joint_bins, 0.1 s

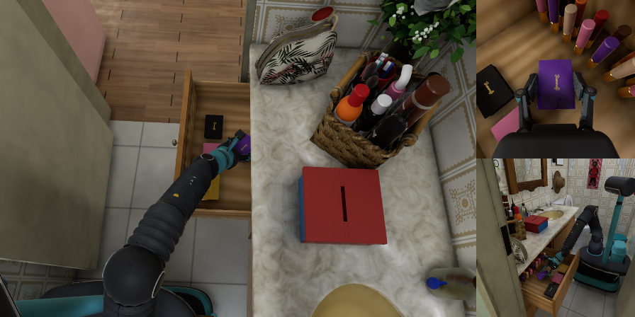R joints -72 30 103 -93 16 -73, 345 662 33, 49 59 -65, 77 -64 0, 62. Torso joints 89. Camera 300 218 1062, 3 36 -93, 100 3 4

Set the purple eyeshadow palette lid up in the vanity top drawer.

128 129 128 122 128 134 135 128
